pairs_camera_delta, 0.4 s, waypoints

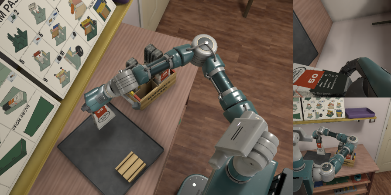R -216 14 1139, -41 -6 91, -70 66 -27, 45, tips 16 16 125, 24 77 126, 7 75 125, -10 43 56, -22 41 51. Base. Camera 1317, -4 -45 -89

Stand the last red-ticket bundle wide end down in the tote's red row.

position x=+80 y=-49 z=-21 rotation rx=-3.3 ry=+7.0 rz=-0.4 grip=-15 thumb thumb_x=+0 thumb_y=+13 thumb_z=-1 index index_x=-1 index_y=-9 index_z=-1 middle middle_x=+0 middle_y=-4 middle_z=-1 ring ring_x=+0 ring_y=-1 ring_z=+0 little little_x=+0 little_y=+0 little_z=+0 | base forward=+0 left=+0 turn_left=+0.0
